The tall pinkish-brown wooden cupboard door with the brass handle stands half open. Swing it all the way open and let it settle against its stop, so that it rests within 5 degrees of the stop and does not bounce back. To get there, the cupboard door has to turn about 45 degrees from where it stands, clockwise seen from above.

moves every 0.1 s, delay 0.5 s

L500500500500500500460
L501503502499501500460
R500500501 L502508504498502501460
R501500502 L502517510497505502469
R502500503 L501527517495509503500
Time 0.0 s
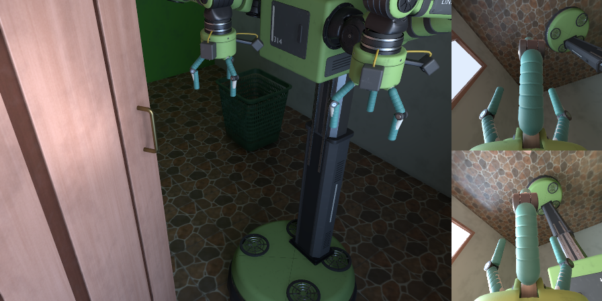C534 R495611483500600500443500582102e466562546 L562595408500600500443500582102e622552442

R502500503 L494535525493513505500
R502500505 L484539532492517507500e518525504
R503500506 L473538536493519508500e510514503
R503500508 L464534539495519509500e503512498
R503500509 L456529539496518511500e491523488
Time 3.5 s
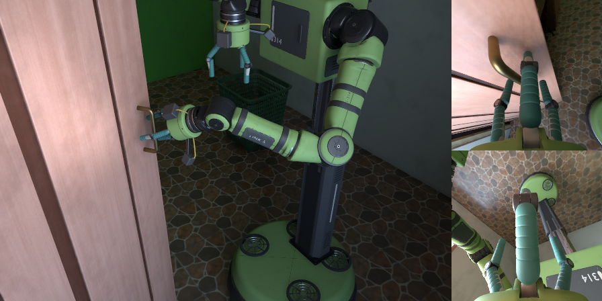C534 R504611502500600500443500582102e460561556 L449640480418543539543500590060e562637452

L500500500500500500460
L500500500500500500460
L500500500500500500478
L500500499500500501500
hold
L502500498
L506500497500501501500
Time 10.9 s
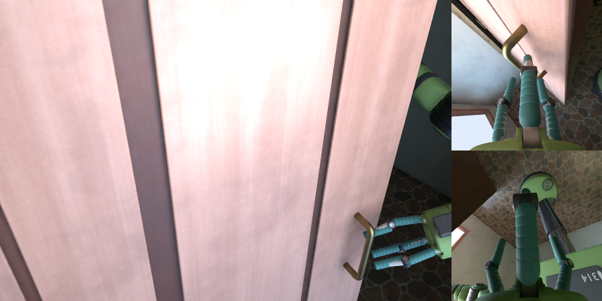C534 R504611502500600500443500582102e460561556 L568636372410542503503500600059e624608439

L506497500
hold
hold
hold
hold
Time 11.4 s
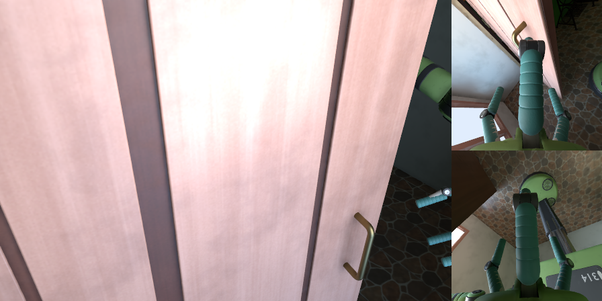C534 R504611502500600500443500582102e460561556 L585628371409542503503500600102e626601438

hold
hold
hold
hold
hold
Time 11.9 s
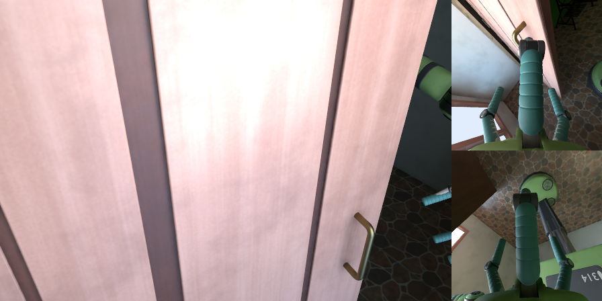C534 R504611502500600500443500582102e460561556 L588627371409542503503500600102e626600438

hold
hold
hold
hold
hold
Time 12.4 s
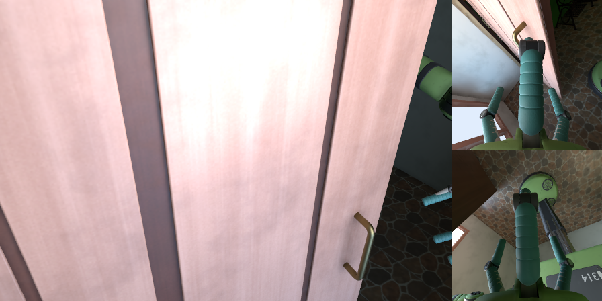C534 R504611502500600500443500582102e460561556 L588627371410542503503500600102e626600438

done
